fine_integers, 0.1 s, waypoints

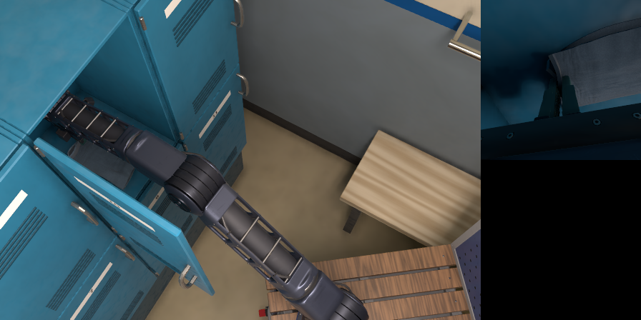R 825 -714 1046, 1 0 -100, -77 64 0, 6. Camera 342 80 2565, 0 -40 -92, -99 12 -5
82453,-71362,104561,-13344,28330,-4,578

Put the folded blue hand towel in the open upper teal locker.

82655,-71522,104493,-13312,28281,-68,491
